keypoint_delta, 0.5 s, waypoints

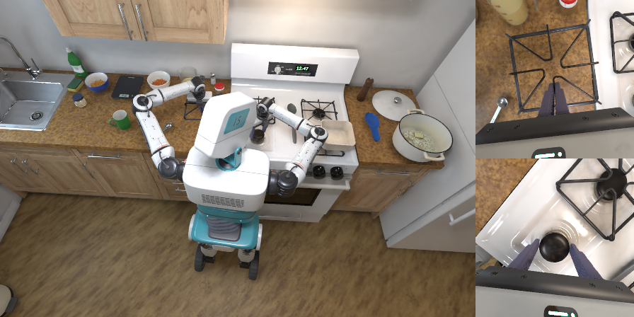R 143 1259 1023, -7 99 10, 85 1 53, 79. L -180 1191 1133, 0 97 25, 100 0 -1, 4. Base. Camera 2216, 2 83 56, 100 -2 0

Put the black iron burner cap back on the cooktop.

R500530503485500492515500512 L500498499496500502505501502 B499500500
